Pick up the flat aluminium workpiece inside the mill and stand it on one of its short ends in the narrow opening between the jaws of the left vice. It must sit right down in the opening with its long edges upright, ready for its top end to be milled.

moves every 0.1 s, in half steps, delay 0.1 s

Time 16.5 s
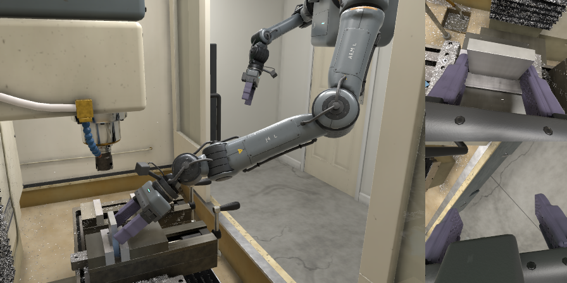C516 R537561615473591468521537590094e611468676 L444604421425557468461499592065e568538436

hold
hold
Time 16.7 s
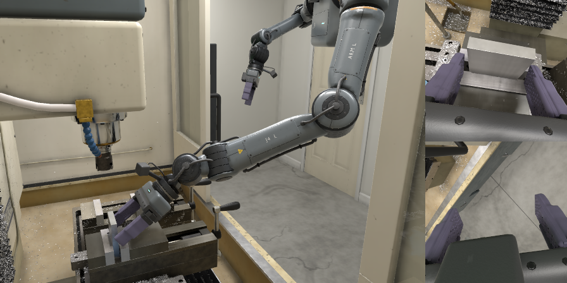C516 R537561615474591468521537590094e611468676 L444604421425557468461500592083e568538436

hold
hold
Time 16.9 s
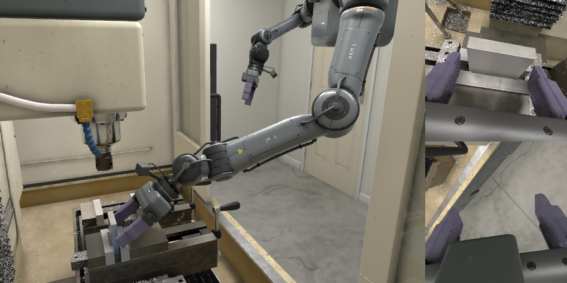C516 R537561615474591468521537590094e611468676 L444604421425557468461499592085e568538436

L515488506
L534474513
